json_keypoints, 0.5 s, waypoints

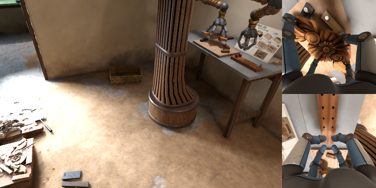R 447 -368 142, 0 0 -100, -71 70 0, 33, tips 0 -26 179, 26 0 178, 0 26 179, -26 0 179. L 469 35 126, -1 1 -100, 97 25 0, 109, tips 0 63 179, 130 2 170, 0 -65 179, -119 1 176. Base. Camera -1059 -1568 808, 31 75 -58, 93 -37 1
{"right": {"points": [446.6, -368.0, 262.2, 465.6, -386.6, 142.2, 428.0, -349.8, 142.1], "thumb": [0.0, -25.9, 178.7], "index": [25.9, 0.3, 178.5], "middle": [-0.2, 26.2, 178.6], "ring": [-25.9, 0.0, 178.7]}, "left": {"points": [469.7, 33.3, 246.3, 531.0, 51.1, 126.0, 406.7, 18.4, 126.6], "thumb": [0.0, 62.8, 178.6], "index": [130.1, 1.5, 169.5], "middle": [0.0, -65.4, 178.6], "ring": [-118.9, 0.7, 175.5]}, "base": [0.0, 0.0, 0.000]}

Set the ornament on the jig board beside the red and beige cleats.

{"right": {"points": [446.3, -367.6, 262.3, 465.5, -386.4, 142.4, 427.7, -349.4, 142.2], "thumb": [0.0, -26.0, 178.7], "index": [25.7, 0.3, 178.5], "middle": [-0.2, 26.6, 178.8], "ring": [-26.5, 0.4, 178.8]}, "left": {"points": [469.5, -18.2, 205.8, 525.9, -17.8, 85.6, 412.2, -17.8, 86.1], "thumb": [0.0, 38.7, 172.6], "index": [122.5, 0.1, 174.0], "middle": [2.6, -28.1, 168.6], "ring": [-116.2, 0.3, 176.7]}}
